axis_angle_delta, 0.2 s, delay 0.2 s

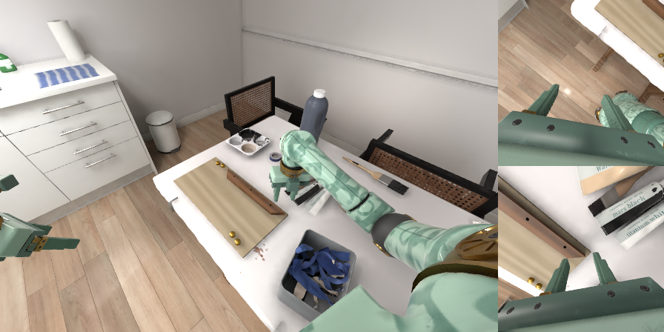R 446 -335 835, 0 5 -100, -36 -93 -5, 45. L 539 234 938, 28 -31 -91, -76 -65 -1, 80. Base. Head -29 44. Camera 144 -39 1364, 63 -35 -69, -48 -88 0

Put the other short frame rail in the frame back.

right position: 9.5 4.5 0.5; rotation: -0.04 -0.04 1.00 27.3
left position: 0.0 0.0 0.0; rotation: -0.97 0.03 -0.23 0.1
base: 0.0 0.0 0.0
